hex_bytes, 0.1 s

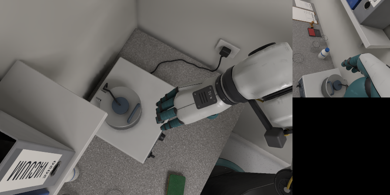R 100 569 104, 0 100 0, -97 0 -25, 96, tips 15 -12 123, 21 106 124, 4 106 125, -13 107 122, -28 104 102. Camera 1121, 1 97 26, 100 -1 0

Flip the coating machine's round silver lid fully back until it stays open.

8018028048008007FF00080080D8008007F38008007F38008007F38008007F3800
